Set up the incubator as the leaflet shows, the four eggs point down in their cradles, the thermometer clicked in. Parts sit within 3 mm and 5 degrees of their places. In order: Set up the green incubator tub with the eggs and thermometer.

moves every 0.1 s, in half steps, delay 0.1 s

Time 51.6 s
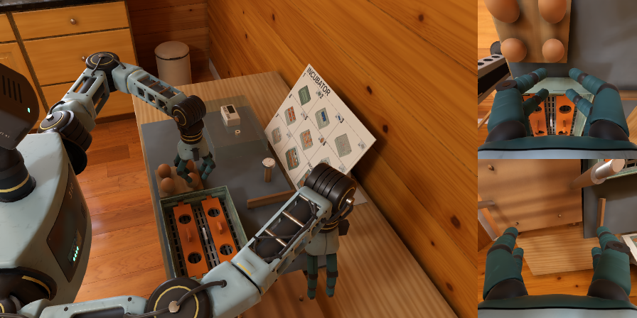C542 R542676361500600500487500599112t519434631i519566631m481566631r481434631e484637313 L472704455500600499595500530029t519524630i519478630m481478630r481522630e406645496

L483526528i500497501
L491518511503500500500
Lr500501500
hold
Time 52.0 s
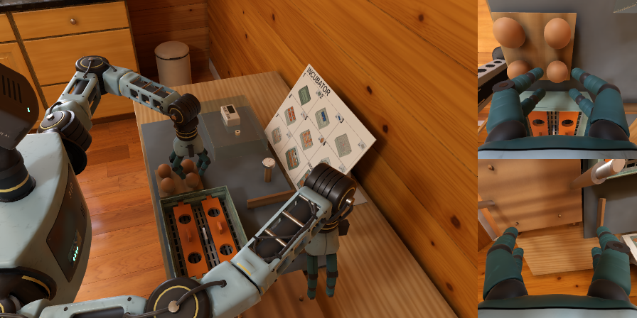C542 R542676361500600500487500599112t519434631i519566631m481566631r481434631e484637313 L468708462500600499595500530040t519528631i519472631m481473631r481527631e399648496

hold
hold
L499512499
L499526499
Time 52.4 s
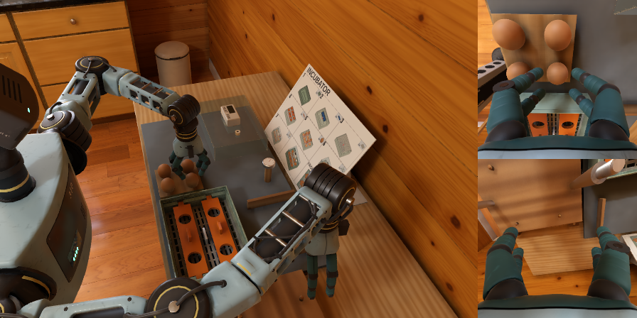C542 R542676361500600500487500599112t519434631i519566631m481566631r481434631e484637313 L468709462500600500595500530040t519528631i519472631m481473631r481528631e399648496

L497538497
L497544497t500494500i500506500m500505500r500494500
L497540497t500498500i500503500m500501500r500498500
L499532499t500495499i500508498m500507499r500493499
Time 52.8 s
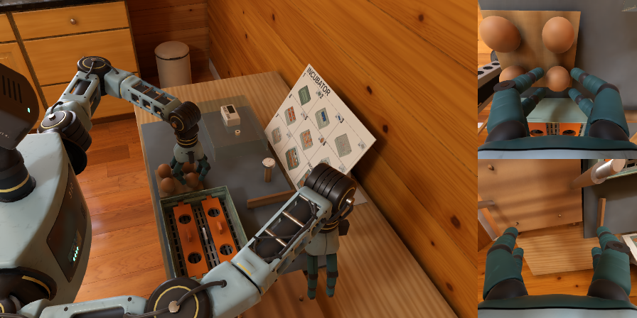C542 R542676361500600500487500599112t519434631i519566631m481566631r481434631e484637313 L468715462500600500595500530035t519525631i519474631m481474631r481525631e400648496

L499520499t500495500i500505500m500504500r500496500
Li500505500r500496500
Lt500496501i500504501m500503501r500501501
Lt500499500i500502500m500502500r500498500
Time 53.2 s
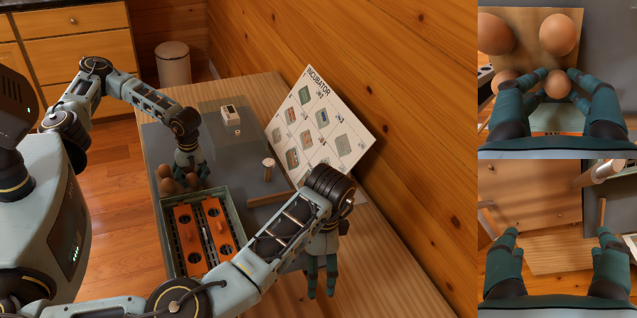C542 R542676361500600500487500599112t519434631i519566631m481566631r481434631e484637313 L468718462500600500595500530025t519521631i519479631m481478631r481522631e401649496

Lt500496498i500507497m500507498r500492498
Lt500492497i500512496m500512496r500486496
L499490499t500494498i500509497m500509497r500490497
L497472497
L502444490i500509497
L507416476m500509497r500490497
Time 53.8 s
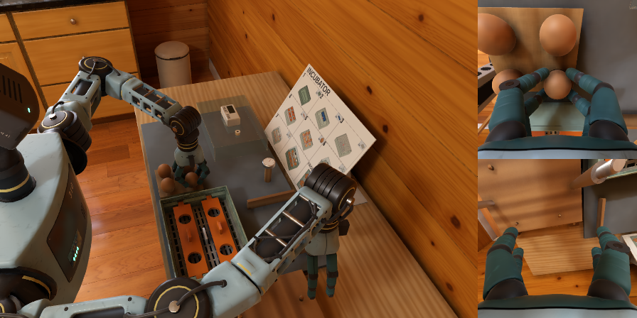C542 R542676361500600500487500599112t519434631i519566631m481566631r481434631e484637313 L468717462500600500595500530022t519519630i519481631m481480631r481520631e400649496

L519404451i500510497m500510497
L532410421t500494498i500512496m500511496r500488496e579460493
L544426396t500492497i500513495m500513495r500486495e611448485
L553446379e629442473
